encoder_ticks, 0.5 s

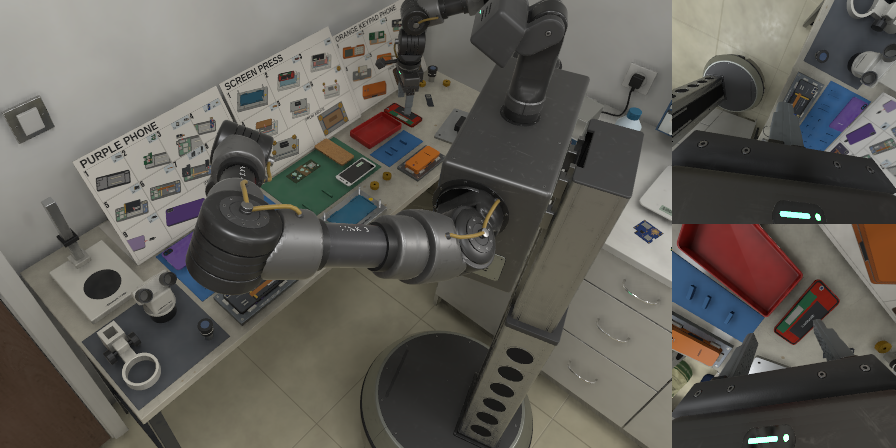R joints 96 70 -117 96 -68 0 81, 435 -538 904, 0 1 -100, 57 -82 -1, 78. L joints 130 47 -123 123 -73 20 66, 440 333 1106, 0 0 -100, 100 -9 0, 0. Torso joints 789. Base. Camera -9 853 1967, 29 -59 -75, -90 -44 0
3136,2842,720,3139,1270,2050,2967,78,3525,2582,643,3450,1214,2280,2800,0,789,0,0,2048

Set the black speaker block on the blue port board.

3124,2911,712,2934,1276,2115,2756,78,3524,2581,643,3450,1214,2280,2801,0,789,0,0,2048
